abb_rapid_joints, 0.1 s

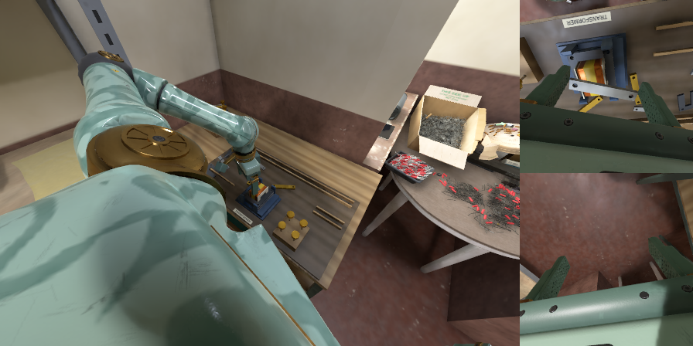R joints 66 47 -77 122 108 -114 110, 370 -187 976, 0 -1 -100, 0 100 -1, 110. L joints 66 101 -93 131 92 -73 53, 253 437 951, 3 0 -100, 2 100 0, 95. Torso joints 402. Base. Head 60 48. Camera 85 68 1437, 34 58 -74, 86 -51 0
T_ROB_R: MoveAbsJ [66.2,47.3,-76.8,122.3,107.6,-114.5,109.9], vmax, fine, tool0;
T_ROB_R: g_MoveTo 110.0;
T_ROB_L: MoveAbsJ [66.2,101.1,-93.1,130.6,92.3,-73.2,53.2], vmax, fine, tool0;
T_ROB_L: g_MoveTo 95.0;
Set_torso [401.6];
Set_base [0.0,0.0,0.0];
Set_head [59.6,47.8];

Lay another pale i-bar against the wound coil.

T_ROB_R: MoveAbsJ [66.2,47.4,-76.8,122.4,107.6,-114.5,110.0], vmax, fine, tool0;
T_ROB_L: MoveAbsJ [66.5,97.8,-90.1,121.9,97.7,-74.0,24.7], vmax, fine, tool0;
T_ROB_L: g_MoveTo 85.0;
Set_head [59.5,47.8];
